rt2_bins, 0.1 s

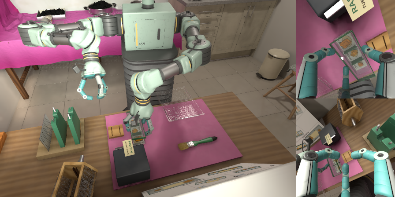R 499 -263 199, 67 7 -74, -62 -51 -60, 31, tips 0 -23 133, 20 12 133, -20 12 132. L 555 -95 65, 5 -7 -100, 9 -99 7, 70, tips 0 53 146, 33 -20 146, -34 -19 146. Base. Camera 1051 -126 688, -73 9 -67, 12 99 1

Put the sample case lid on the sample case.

0 128 128 128 128 128 128 199 128 128 128 128 128 128 128 128 128 128 128 126 128 128 128 157 128 128 128 128 128 128 128 128 128 128 128 128
